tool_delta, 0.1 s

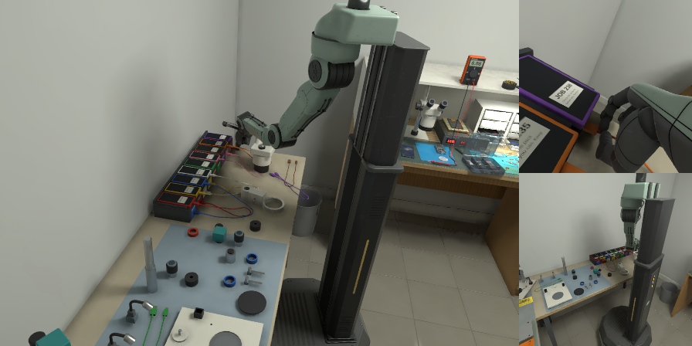R -51 965 1839, -17 98 4, 21 0 98, 0, tips 22 46 130, 31 64 132, 8 53 77, -13 52 68. Base. Camera 1745, 3 52 86, 100 -6 0

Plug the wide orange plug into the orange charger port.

R501498499500500499501t500493499i494509498m499500509r500497507 B500500500
